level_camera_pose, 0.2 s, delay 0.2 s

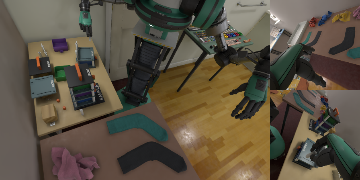R -208 605 872, 2 100 -3, 19 -4 -98, 6, tips 15 36 124, 24 56 125, 6 57 125, -10 43 56, -22 42 51. L 504 431 299, 0 100 0, 32 0 95, 96, tips 15 12 123, 21 -106 124, 4 -106 126, -13 -107 122, -28 -104 102. Base. Camera 1599, 15 80 58, 98 -18 0
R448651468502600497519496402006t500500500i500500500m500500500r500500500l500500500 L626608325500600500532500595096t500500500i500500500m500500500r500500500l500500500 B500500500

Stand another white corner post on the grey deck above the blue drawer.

R451663468502600497521496402000t502513496i499494498m500494497r499501500l501499500
